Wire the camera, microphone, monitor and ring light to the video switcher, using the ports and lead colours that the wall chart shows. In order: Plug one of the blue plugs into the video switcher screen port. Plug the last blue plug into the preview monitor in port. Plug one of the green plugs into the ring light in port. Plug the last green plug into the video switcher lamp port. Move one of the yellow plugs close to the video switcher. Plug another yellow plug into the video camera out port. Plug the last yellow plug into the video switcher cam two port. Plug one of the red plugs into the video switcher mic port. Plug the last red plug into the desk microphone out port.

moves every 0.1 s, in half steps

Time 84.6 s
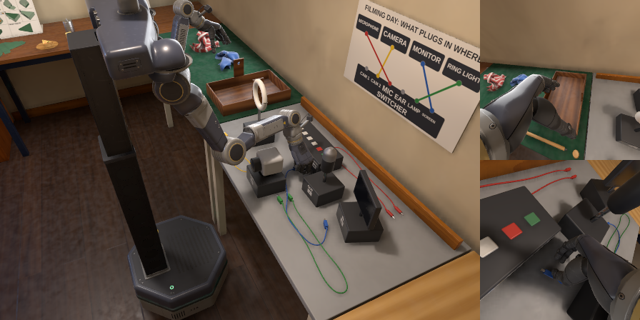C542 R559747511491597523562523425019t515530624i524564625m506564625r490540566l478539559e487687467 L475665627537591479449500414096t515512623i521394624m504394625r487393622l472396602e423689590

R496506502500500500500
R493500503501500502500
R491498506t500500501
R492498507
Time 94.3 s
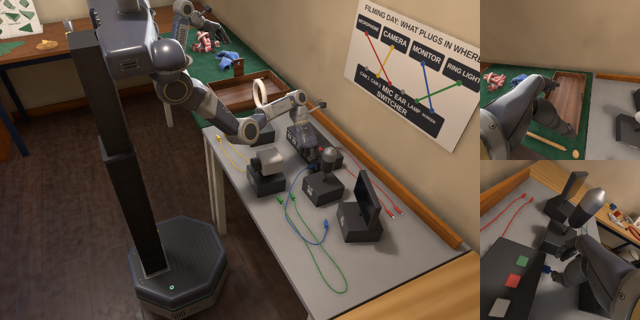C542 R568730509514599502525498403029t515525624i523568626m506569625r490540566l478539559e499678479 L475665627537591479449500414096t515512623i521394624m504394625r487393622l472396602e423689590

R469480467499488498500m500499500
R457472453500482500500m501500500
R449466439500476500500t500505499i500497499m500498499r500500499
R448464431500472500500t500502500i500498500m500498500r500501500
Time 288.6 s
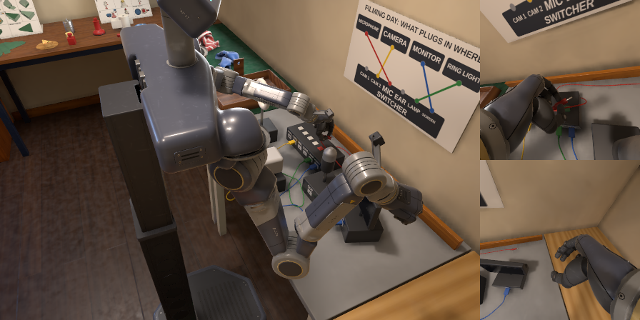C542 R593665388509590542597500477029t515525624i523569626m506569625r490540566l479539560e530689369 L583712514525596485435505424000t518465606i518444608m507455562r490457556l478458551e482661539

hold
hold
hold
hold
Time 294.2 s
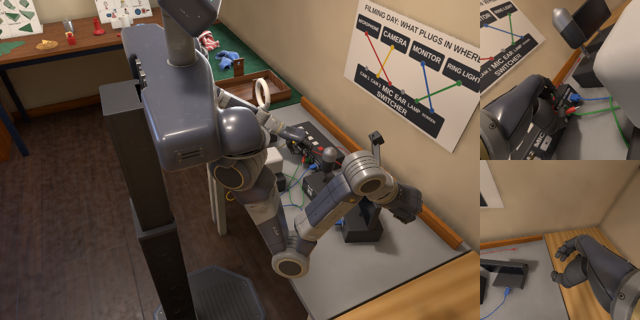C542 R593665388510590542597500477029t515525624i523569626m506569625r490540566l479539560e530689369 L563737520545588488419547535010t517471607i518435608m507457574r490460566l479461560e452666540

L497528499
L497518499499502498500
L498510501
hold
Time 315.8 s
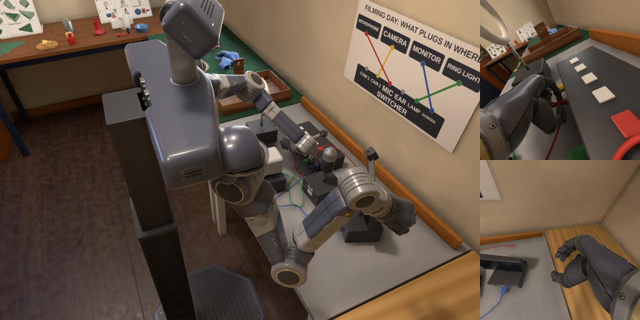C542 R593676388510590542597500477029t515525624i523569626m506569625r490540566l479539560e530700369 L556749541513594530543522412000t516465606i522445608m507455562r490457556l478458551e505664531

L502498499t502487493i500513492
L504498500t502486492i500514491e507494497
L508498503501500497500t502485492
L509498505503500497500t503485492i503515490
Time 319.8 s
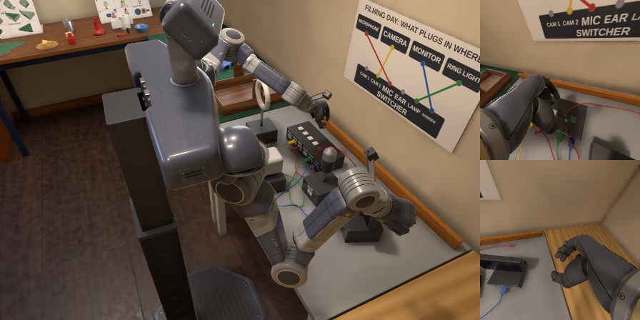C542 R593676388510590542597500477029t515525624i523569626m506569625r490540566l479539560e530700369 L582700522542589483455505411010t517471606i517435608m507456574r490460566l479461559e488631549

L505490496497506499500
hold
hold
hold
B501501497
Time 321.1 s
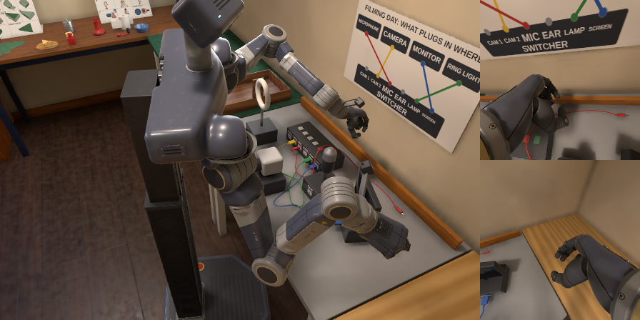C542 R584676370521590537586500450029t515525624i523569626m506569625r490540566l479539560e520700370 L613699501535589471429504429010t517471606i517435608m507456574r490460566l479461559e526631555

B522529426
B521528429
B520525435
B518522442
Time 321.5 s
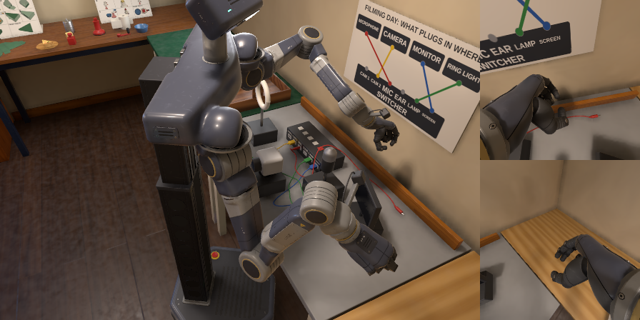C542 R575676360529590531574500433029t515525624i523569626m506569625r490540566l479539560e512700373 L631699481528589464416504446010t517471606i517435608m507456574r490460566l479461559e558630552

B514519451
B511515463
B507509476
B503504489
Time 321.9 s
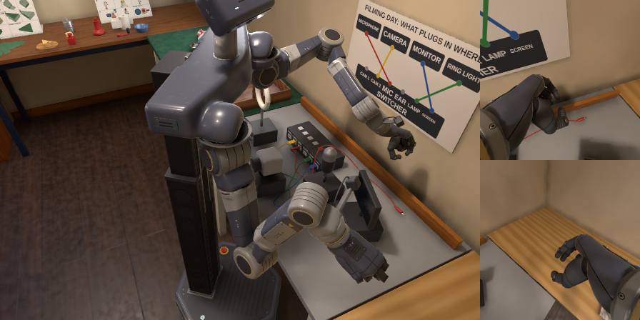C542 R570676355532591528567500425029t515525624i523569626m506569625r490540566l479539560e508700375 L638699470524589461411504454010t517471606i517435608m507456574r490460566l479461559e575630548

hold
hold
hold
L500500500
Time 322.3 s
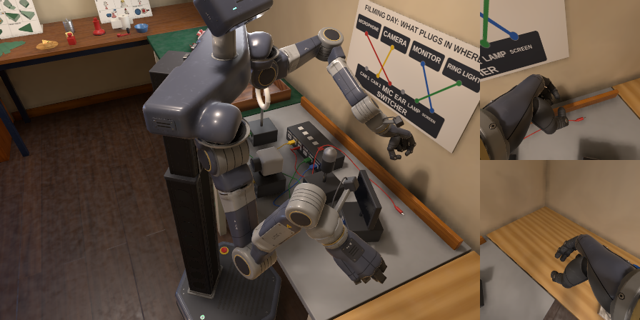C542 R569676354532590529567500425029t515525624i523569626m506569625r490540566l479539560e507700375 L638699470524589461411504454010t517471606i517435608m507456574r490460566l479461559e576630548

hold
hold
hold
hold
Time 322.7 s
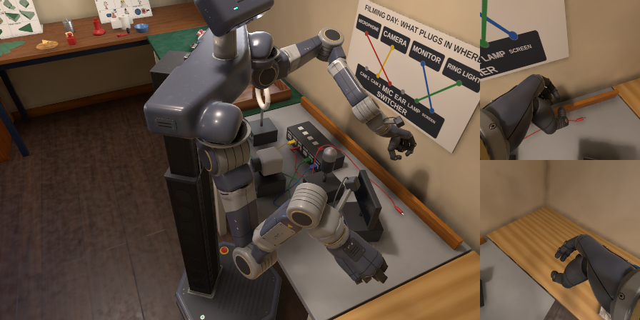C542 R570676355532590529567500425029t515525624i523569626m506569625r490540566l479539560e507700375 L638699470524589461411504454010t517471606i517435608m507456574r490460566l479461559e576630547

L499508498
L501522493499502498500
L504540488
L506556483498504496500t500499500i500501500e511538480
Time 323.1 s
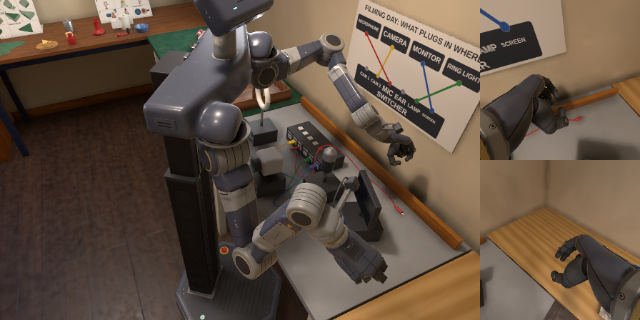C542 R570676355532590529567500425029t515525624i523569626m506569625r490540566l479539560e507700375 L639706468524589461411505455010t517471606i517435608m507456574r490460566l479461559e577635546

L511572478498504496500
L512582476498504496500
L511588474496506495500e506570467
L511588474496506495500e505564464
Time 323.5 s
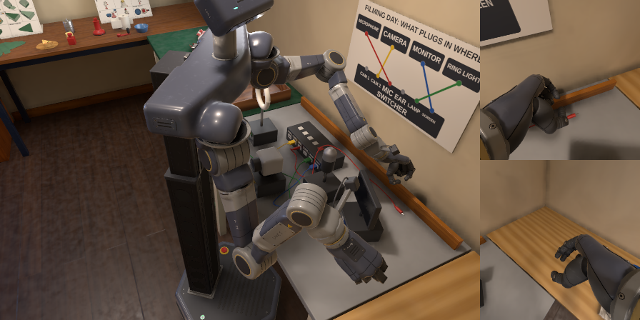C542 R570676355532590529567500425029t515525624i523569626m506569625r490540566l479539560e507700375 L642725462525587458409507459009t517470606i518436608m507456574r490460566l479461559e579648540

L509584479498504496500e499564466
L507578484498502496500e495560467
L505572491498502496500e494550470
L505564496e493544473
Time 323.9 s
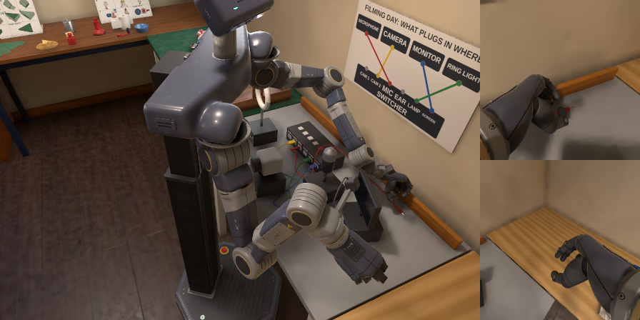C542 R570676355532590529567500425029t515525624i523569626m506569625r490540566l479539560e507700375 L644742459526586457408508461009t517470606i518436608m507456574r490460566l479461559e578660533

L503552501e494536479
L501540502
L501526502
L500516500
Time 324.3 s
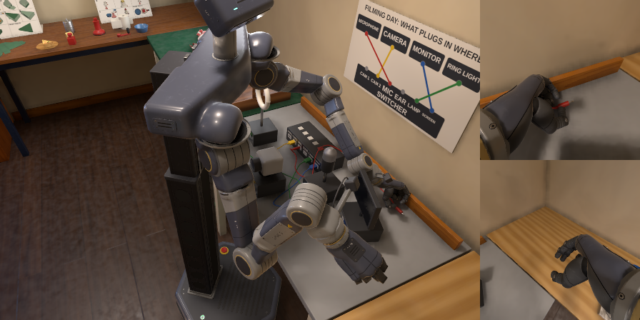C542 R570676355532590529567500425029t515525624i523569626m506569625r490540566l479539560e508700375 L645750459526586457408508461009t517470606i518436608m507456574r490460566l479461559e576667530

hold
L498500501
hold
hold
L502504499499508503500
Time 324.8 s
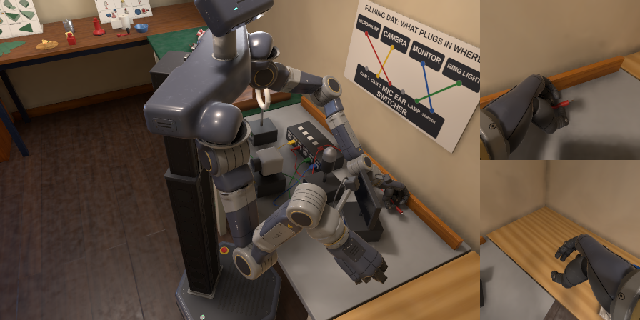C542 R570676355532590529567500425029t515525624i523569626m506569625r490540566l479539560e508700375 L645751459526586456408508462009t517470606i518436608m507456574r490460566l479461559e576667529

L505512496499516503500
L506516500499518503500
L507520501499514503500i500498500
L506518504499508503500
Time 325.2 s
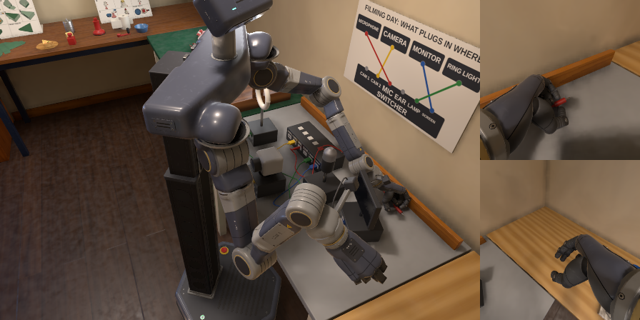C542 R569676354532590529567500425029t515525624i523569626m506569625r490540566l479539560e507700375 L645754457519586453404506473008t517470606i518438607m507456574r490460566l479461559e576668529

L504516505e503500490
Li499497501
L505502507
Li499496501
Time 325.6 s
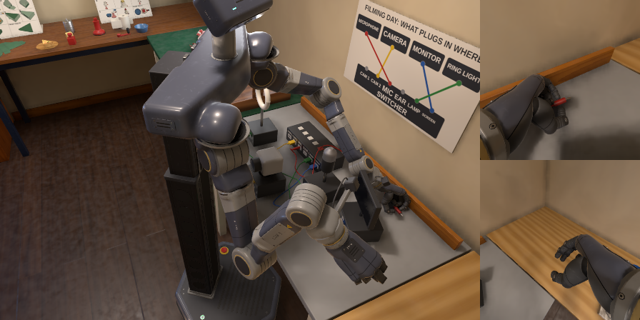C542 R569676354532590529567500425029t515525624i523569626m506569625r490540566l479539560e507700375 L645756457518586453404506474008t517470606i518437608m507456574r490460566l479461559e576668528

hold
Lt500496500i500503500
Li500505500
Lt500496500
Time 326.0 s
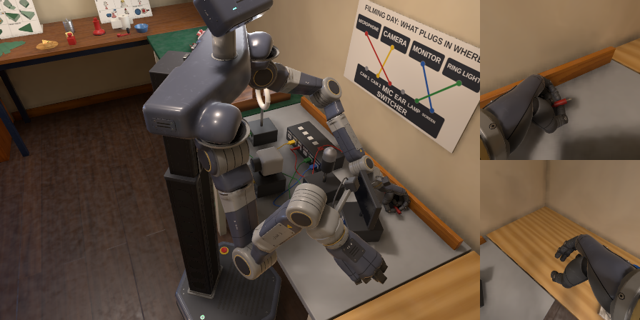C542 R570676354532590529567500425029t515525624i523569626m506569625r490540566l479539560e507700375 L645756457518586453404506473003t518467606i518441608m507456574r490460566l479461559e576668528

L502498506t500497500i501505500
Lt500499500i501505500
Lt500502499i500501499
Lt500499498i500502497m500500498r500500498l500500499
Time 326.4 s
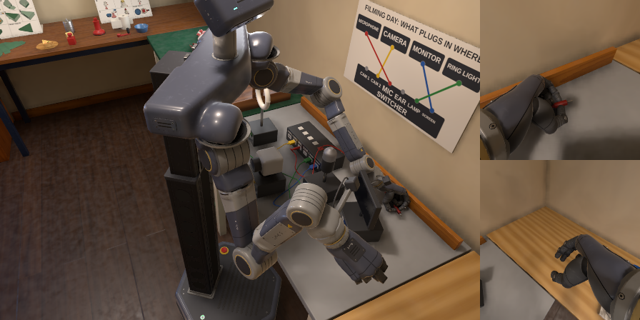C542 R570676355532590529567500425029t515525624i523569626m506569625r490540566l479539560e508700375 L646756458518586453404506473002t518467606i519444608m507456574r490460566l479461559e576668528

Lt500495497i501504496m500500497r500500497l500500497
Lt500493497i501506497m500500497
Lm500500497r500500497l501500497
L498500501t500495498i501505498m500500497r500500497
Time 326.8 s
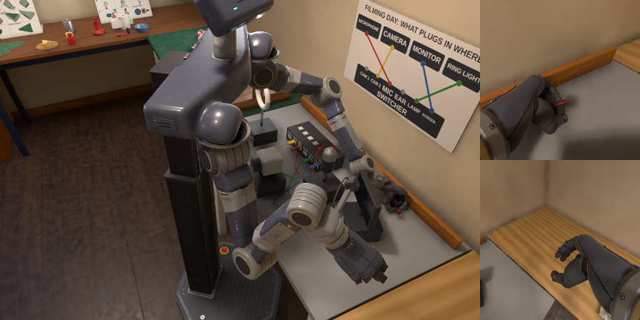C542 R570676355532590529567500425029t515525624i523569626m506569625r490540566l479539560e507700375 L646756458518586453404506473000t518466606i519444607m507456570r490460562l479461556e576668528

Lt500498499i501503499m500500497r500500497l501499498
Lm500500497r500500497l500500498
Li500504499m500500497r500499498l500499498
Lm500499498
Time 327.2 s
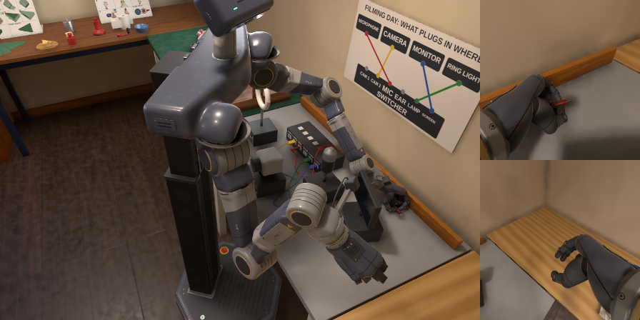C542 R570676355532590529567500425029t515525624i523569626m506569625r490540566l479539560e507700375 L646756458518586453404506473000t518465606i519444608m507456566r491460559l479460553e576668528

Lr499498499
hold
Lt500497499i501504498
hold
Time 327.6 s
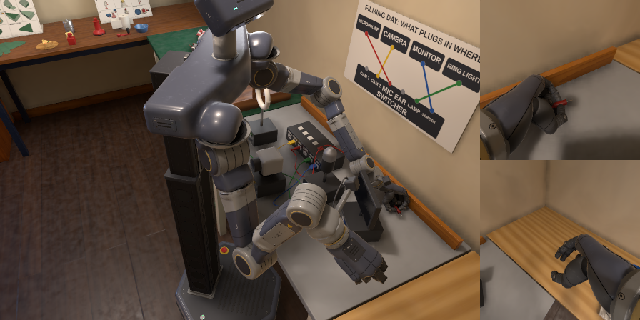C542 R570676355532590529567500425029t515525624i523569626m506569625r490540566l479539560e507700375 L646756458518586453404505473001t518465606i519444608m507455566r490458558l479459553e576668528

L498498501t500496499m500500499r500499499
L498494501l500499499
L496488500
L496482500
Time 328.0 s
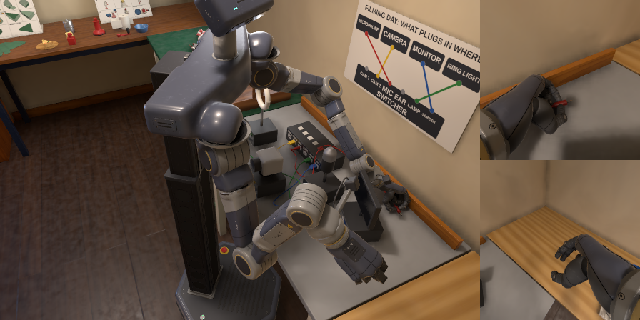C542 R570676355532590529567500425029t515525624i523569626m506569625r490540566l479539560e507700375 L645754458518586453404505473001t518465606i519444608m507455565r490458558l478458552e576667529

L496478500
L496476500
L498474501
L498474501
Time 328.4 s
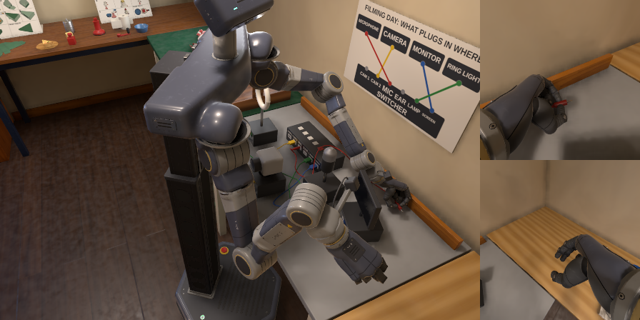C542 R570676355532590529567500425029t515525624i523569626m506569625r490540566l479539560e507700375 L645749458518586453404506473001t518465606i519444608m507455565r490458558l478458552e577664531

L498476501e511478500
Le507484497
hold
hold
L498498501
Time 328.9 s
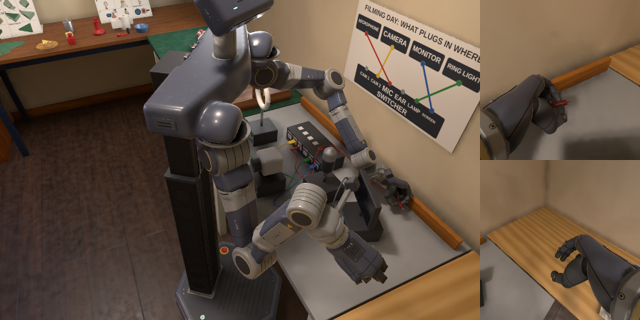C542 R570676355532590529567500425029t515525624i523569626m506569625r490540566l479539560e507700375 L645747458518586453404505473001t518465606i519444608m507455565r490458558l478458552e578661531

hold
hold
L498490501t501495497i501505497m500500499r500499499l500500499
L498482501
L497468503t501494497i501506497m500500498
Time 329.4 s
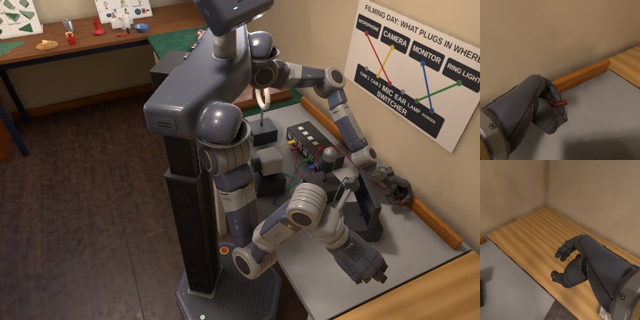C542 R570676355532590529567500425029t515525624i523569626m506569625r490540566l479539560e507700375 L645744458518586453404505473001t518465606i519444608m507455564r490457557l478458551e578660532

L494454507500498500500r500500499
L489440515501494502500e506454521
L485430526503490501500e505442528
L478422537503488501500t501493497i501507497e498438538
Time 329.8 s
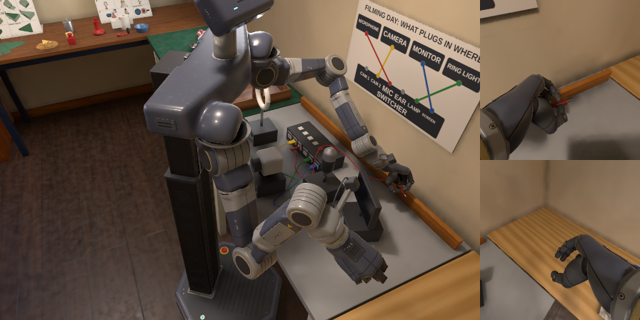C542 R570676355532590529567500425029t515525624i523569626m506569625r490540566l479539560e507700375 L643731462520587455406505468001t518465606i519444608m507455563r490457556l478458551e579651537

L471418546501484502500t501492496i501508496e491436542
L469416551502482504500t501491495i501509495
L469418551502482504500t501489494i502510494
L473426545502484504500t501488494i502511494e483446533
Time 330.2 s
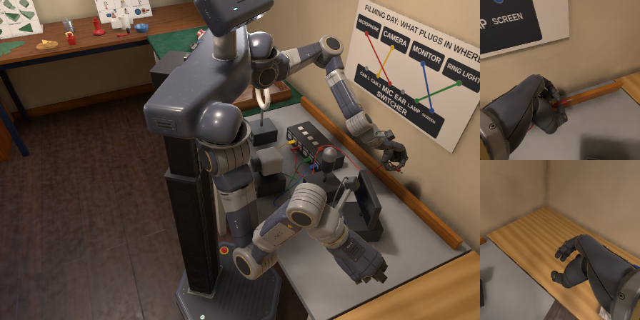C542 R570676355532590529567500425029t515525624i523569626m506569625r490540566l479539560e508700375 L637713473524588459411504455000t518465606i519444608m507455562r490457556l478458551e576637547

L476440538502486504500t501487493i502512493e484448524
L485456526501490502500e490462513
Re502500499 L490472517500494500500i502512492
L495486509500496500500t501489494i498511493
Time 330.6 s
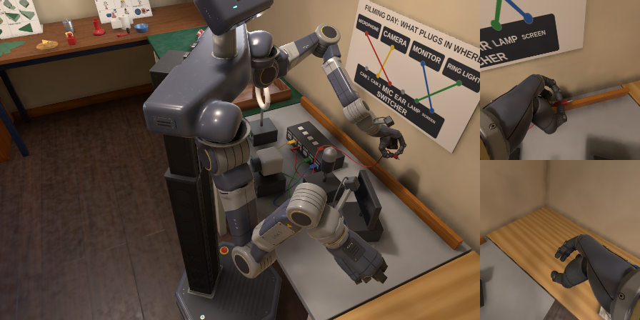C542 R570676355532590529567500425029t515525624i523569626m506569625r490540566l479539560e507700375 L634705478526588461414503449000t517465606i519444609m507455562r490457556l478458551e573629552

Lt502493496i498508495m500499500
Lt501494497i501506497
Lt501494497
hold
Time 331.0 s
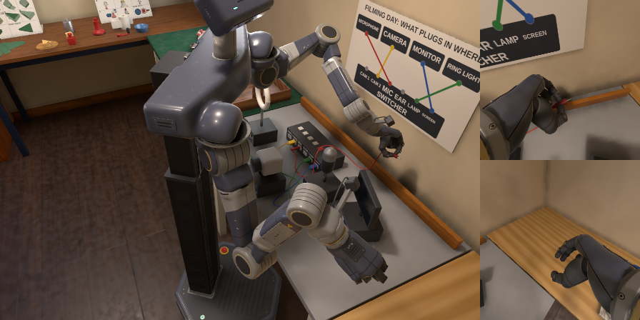C542 R570676355532590529567500425029t515525624i523569626m506569625r490540566l479539560e507700375 L634704478526588461414503449001t518465606i518444609m507455562r490457556l478458551e573629552

B498498504
B494493513
B488487526
B483481540
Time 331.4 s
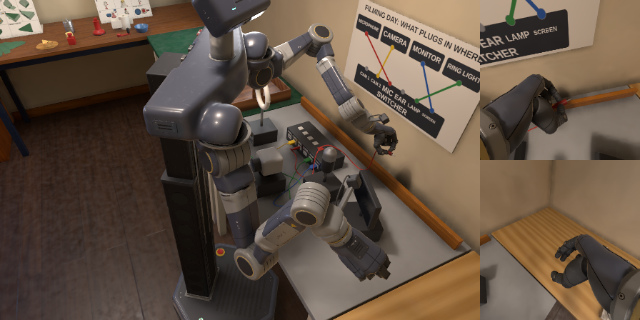C542 R572676357530591530571500429029t515525624i523569626m506569625r490540566l479539560e508700374 L629705484528588462417503444001t518465606i518444609m507455562r490457556l478458551e566629553

B478475551
B474469559
B472466566
L498498496 B471464572
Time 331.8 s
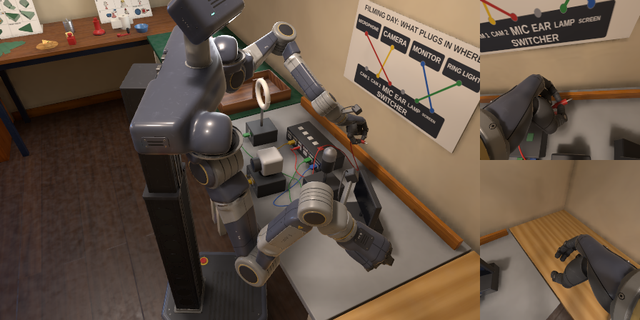C542 R575676365524590535583500444029t515525624i523569626m506569625r490540566l479539560e509700369 L607704500535588469429503430001t518465606i518444609m507455562r490457556l478458551e535629556

B470463574
B469463573
B471464570
B473467565
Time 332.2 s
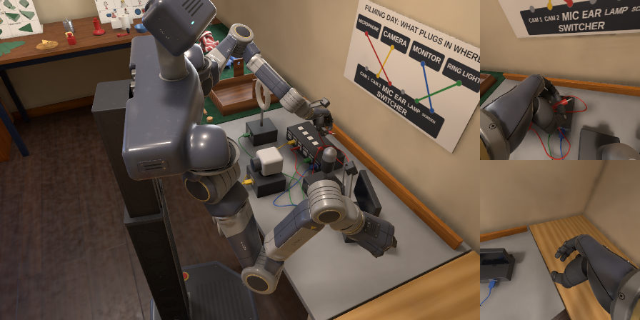C542 R578676374515590540593500464029t515525624i523569626m506569625r490540566l479539560e513700365 L579704514541588477446503416001t518465606i518444609m507455562r490457556l478458551e496629552

B476471557
B480477547
B485483536
B490489523
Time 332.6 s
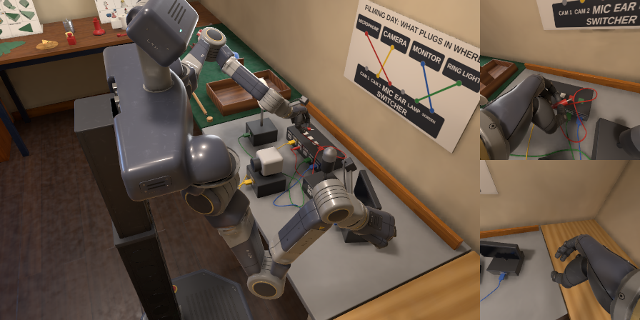C542 R579676380510590542597500476029t515525624i523569626m506569625r490540566l479539560e516700362 L562704518544588483458503409001t518465606i518444609m507455562r490457556l478458551e471629545

B495495510
hold
hold
hold
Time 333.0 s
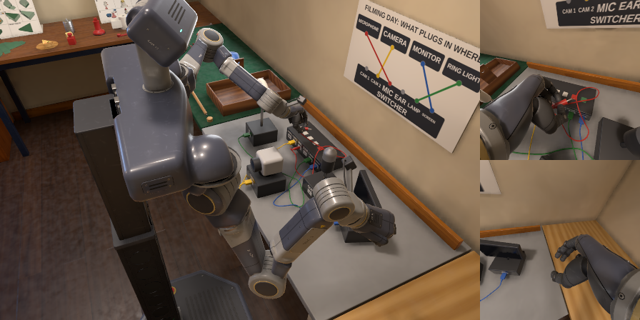C542 R579676381510591541597500477029t515525624i523569626m506569625r490540566l479539560e516700361 L560705519544588483459503409001t518465606i518444609m507455562r490457556l478458551e468629544

hold
hold
hold
hold
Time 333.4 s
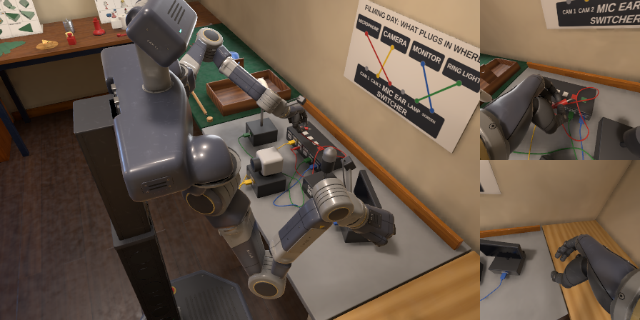C542 R578676380510590542597500477029t515525624i523569626m506569625r490540566l479539560e516700361 L560704519544588483459503409001t518465606i518444609m507455562r490457556l478458551e468629544

hold
L497498486
L494498470497498499500
L493498447495494498500
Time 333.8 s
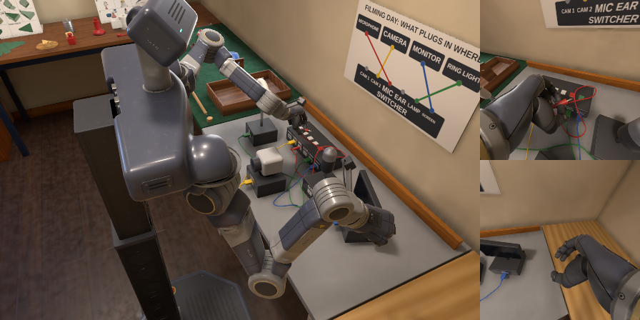C542 R579676381510590542597500477029t515525624i523569626m506569625r490540566l479539560e516700361 L560704515545588482460502408001t518465606i518444609m507455562r490457556l478458551e469630543

L492496428495492498500e541514485
L491496409493490499500e557516477
L490498402493490499500e563526470
L489506405494486500500e569534463
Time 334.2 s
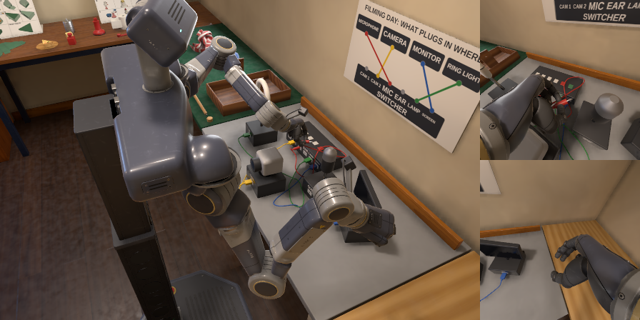C542 R579676380510590542597500477029t515525624i523569626m506569625r490540566l479539560e516700361 L558704495547586482467498406001t518465606i518444609m507455562r490457556l478458551e480634539

L489516414496482502500e568558455
L488532427499476503500e565578443
L488544438502470504500e564572435
L486552445505466507500
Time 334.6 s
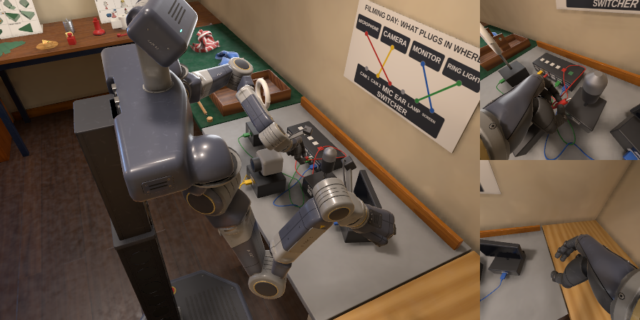C542 R579676380510590541597500477029t515525624i523569626m506569625r490540566l479539560e516700361 L556712480548587491487497401001t518465606i518444609m507455562r490457556l478458551e495648527

L486554450505464507500
L486558454503464507500i502508495
L488560460502464510500e534550424
L492564469500466511500i502508495
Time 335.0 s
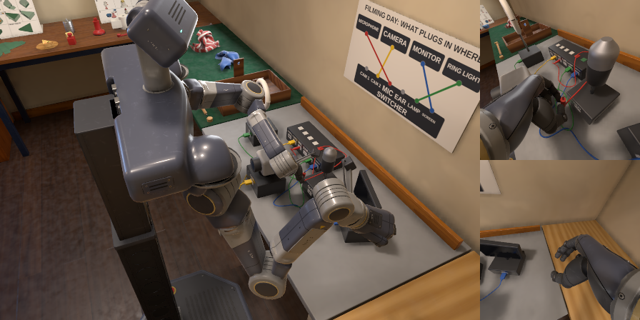C542 R579676380510590542597500477029t515525624i523569626m506569625r490540566l479539560e516700361 L553725471542591506514499401000t518465606i519444609m507455562r490457556l478458551e504661509

L497566482498468512500
L501570493498470512500t501493497i501508495e497550450
L505572502496474510500t501491496i501509494
L502564506497480508500t501490495i501510494
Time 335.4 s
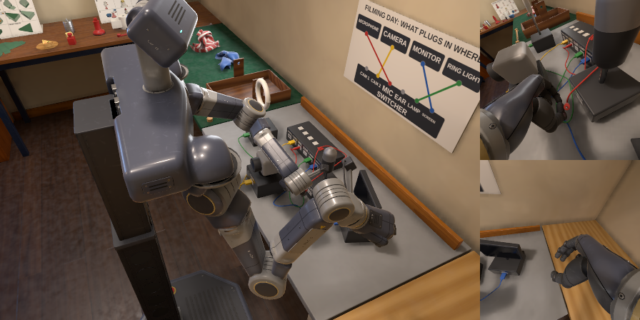C542 R579676380510590542597500477029t515525624i523569626m506569625r490540566l479539560e516700361 L554741470532594512536500407000t519461604i520450605m507455562r490457556l478458551e505671497

L503548507498488505500t500491496i501507496
L504532505498494501500t501491496i502508496
L496488500501502497500t501490495
Li501509495
